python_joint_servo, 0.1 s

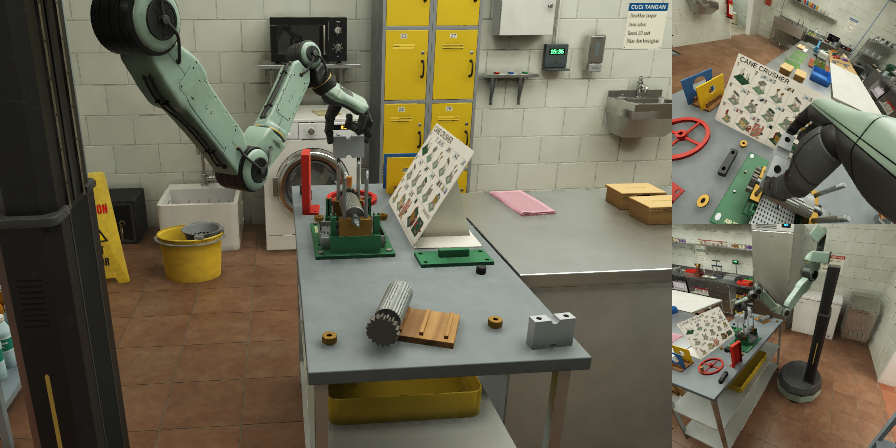R joints -53 34 103 -23 -103 48, 515 488 1132, 0 25 -97, 100 -2 0, 53, tips 20 6 149, 20 103 150, 8 54 76, -13 52 68. Torso joints 729. Base. Camera 298 -1122 1460, 10 94 -33, 99 -11 0
arm.servo_j([-0.930, 0.588, 1.804, -0.395, -1.793, 0.830])
arm.gripper.move(0.053)
arm.move_thumb(0.020, 0.006, 0.149)
arm.move_index(0.020, 0.103, 0.150)
arm.move_middle(0.008, 0.054, 0.076)
arm.move_ring(-0.013, 0.052, 0.068)
torso.move(0.729)
base.move(0.000, 0.000, 0.000)

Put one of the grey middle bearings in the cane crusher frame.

arm.servo_j([-0.929, 0.581, 1.802, -0.394, -1.782, 0.834])
arm.gripper.move(0.038)
arm.move_thumb(0.021, 0.029, 0.148)
arm.move_index(0.022, 0.080, 0.148)
arm.move_middle(0.008, 0.053, 0.076)
